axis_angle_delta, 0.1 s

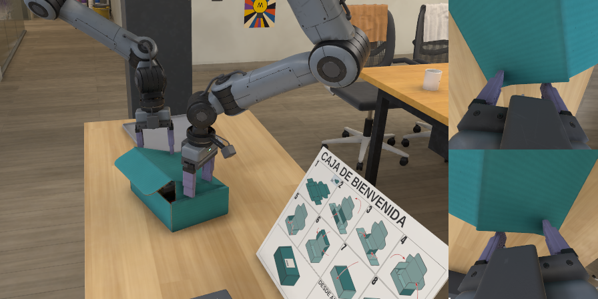R 180 -76 114, 6 9 -99, 100 -4 6, 76. L 297 127 114, -5 -10 -99, -52 85 -6, 76. Base. Camera -766 -605 706, 82 40 -42, 44 -90 2

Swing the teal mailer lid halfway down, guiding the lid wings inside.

right position: -0.1 -0.4 1.5; rotation: -0.80 0.60 -0.06 1.1; gripper: 7.6
left position: 0.3 0.3 1.4; rotation: 0.97 -0.18 0.15 1.6; gripper: 7.6
base: 0.0 0.0 0.0
